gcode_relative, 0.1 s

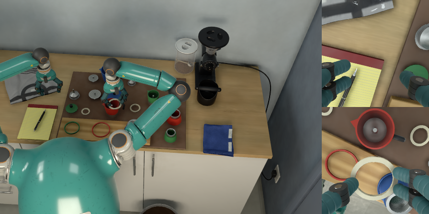R 371 -228 172, 2 -1 -100, 28 -96 1, 42, tips 0 -29 145, 12 29 147, -12 30 146. L 534 75 108, -1 0 -100, -1 -100 0, 60, tips 0 39 146, 12 -38 147, -12 -38 147. Base. Camera -769 -184 1551, 61 -14 -78, -17 -98 4

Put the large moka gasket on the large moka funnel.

T1 G91 G1 X-1.4 Y2.8 Z0.3 A0.0 B0.0 C0.0 S26.5
T2 G91 G1 X0.0 Y0.0 Z0.0 A0.0 B0.0 C0.0 S60.5
